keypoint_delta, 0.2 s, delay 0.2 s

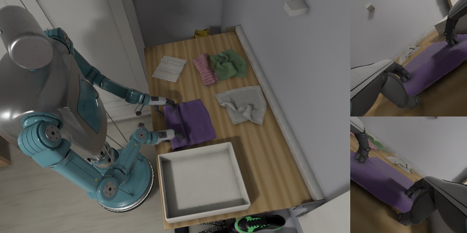R -123 1108 575, 27 95 17, 94 -30 14, 55, tips 15 12 124, 21 81 125, 4 81 125. L -163 1108 752, 32 95 -6, -93 30 -21, 55, tips 15 -12 124, 21 -82 126, 4 -82 125. Base. Camera 1915, -9 84 54, 99 11 0

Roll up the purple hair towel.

R502500501504499500494502498t500503500i500498500m500499500 L502500500504499501496502500t500497500i500502500m500502500 B500500500
